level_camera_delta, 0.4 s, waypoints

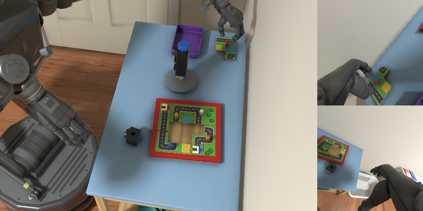R -239 879 533, 0 100 0, 88 0 -48, 96, tips 15 -12 123, 21 106 124, 4 106 125, -13 107 122, -28 104 102. L 280 1094 1087, 0 100 0, -88 0 48, 30, tips 15 -24 124, 24 -69 126, 6 -69 125, -10 -40 66, -22 -39 59. Base. Camera 1162, 0 82 57, 100 -1 0

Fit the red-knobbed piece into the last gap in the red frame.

R500500500 L500519503501501500500t500500500i500500500m500500500r500500500l500500500 B500500500
